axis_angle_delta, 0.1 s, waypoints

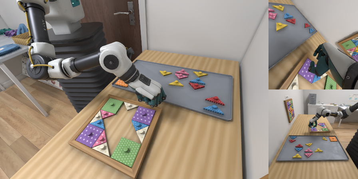R 488 -443 71, 0 0 -100, 99 -14 0, 11, tips 17 28 106, 17 65 108, 6 44 74, -10 40 66, -21 39 60. Base. Camera 509 -783 440, -17 74 -65, 98 13 -11

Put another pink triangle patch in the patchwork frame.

position: 5.4 9.0 0.0; rotation: 0.02 0.04 -1.00 3.3; gripper: 1.2; thumb: 0.0 -0.1 0.0; index: 0.1 -0.1 0.0; middle: 0.0 0.0 0.0; ring: 0.0 0.0 0.0; little: 0.0 0.0 0.0
base: 0.0 0.0 0.0
